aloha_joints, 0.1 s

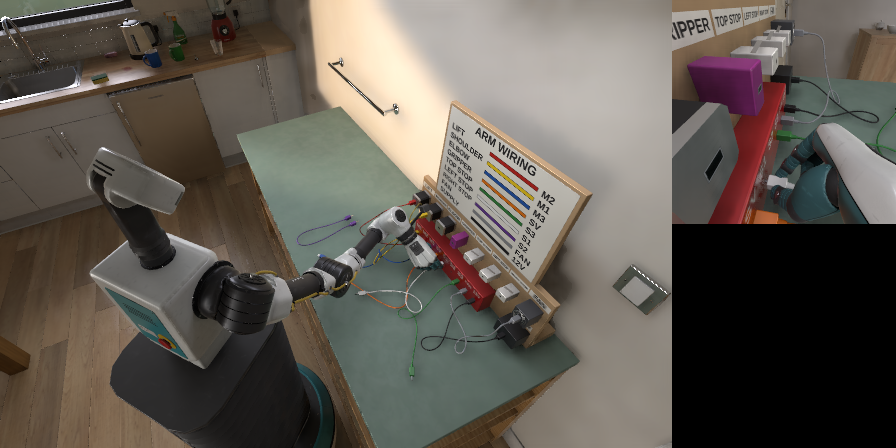R joints 47 8 37 -46 -90 147, 568 -476 48, 35 -47 -81, -75 -66 5, 0, tips 14 37 124, 16 58 126, 7 45 63, -10 43 55, -22 42 51. Torso joints 350. Base. Camera -228 -552 1039, 60 35 -72, 44 -89 -6
[0.826, 0.146, 0.650, -0.801, -1.572, 2.566, 0.00, 0.014, 0.037, 0.124, 0.016, 0.058, 0.126, 0.007, 0.045, 0.063, -0.010, 0.043, 0.055, -0.022, 0.042, 0.051, 0.350, 0.000, 0.000, 0.000]

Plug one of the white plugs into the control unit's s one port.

[0.862, 0.150, 0.579, -0.804, -1.536, 2.587, 0.00, 0.021, 0.066, 0.110, 0.022, 0.025, 0.109, 0.007, 0.045, 0.063, -0.010, 0.043, 0.055, -0.022, 0.042, 0.050, 0.350, 0.000, 0.000, 0.000]
